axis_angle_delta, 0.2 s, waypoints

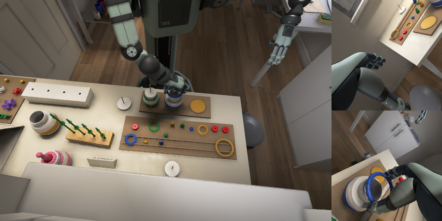R 429 -72 876, 1 1 -100, 17 99 1, 67, tips 13 -1 105, 19 81 107, 5 77 105, -8 36 47. L 397 351 960, 1 0 -100, -87 49 -1, 81, tips 12 15 101, 17 -94 101, 4 -95 103, -10 -95 100. Base. Camera 817 -226 1478, -45 14 -88, 25 97 2

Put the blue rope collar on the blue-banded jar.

right position: -0.4 0.0 -0.2; rotation: -0.29 0.88 0.39 0.2; gripper: 5.2; thumb: 0.0 0.6 0.0; index: 0.0 0.0 0.0; middle: 0.0 -0.7 0.0; ring: 0.0 0.0 0.0
left position: 0.0 0.0 0.0; thumb: 0.0 0.1 0.0; index: 0.0 0.0 -0.1; ring: 0.0 0.0 0.0
base: 0.0 0.0 0.0
